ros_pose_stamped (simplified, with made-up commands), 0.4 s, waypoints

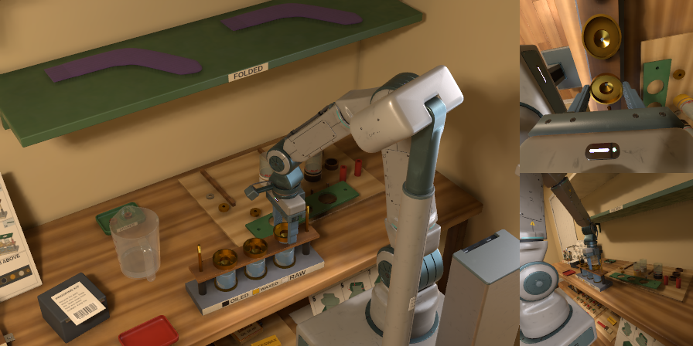R 372 114 127, 0 0 -100, 100 -7 0, 59. Base. Camera -764 872 1328, 68 -41 -60, -53 -85 -1
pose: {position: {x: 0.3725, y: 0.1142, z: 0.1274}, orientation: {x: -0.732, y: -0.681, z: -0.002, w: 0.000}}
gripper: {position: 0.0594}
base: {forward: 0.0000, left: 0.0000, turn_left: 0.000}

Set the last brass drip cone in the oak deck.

pose: {position: {x: 0.3728, y: 0.1143, z: 0.1133}, orientation: {x: -0.732, y: -0.681, z: -0.001, w: 0.000}}
gripper: {position: 0.0495}
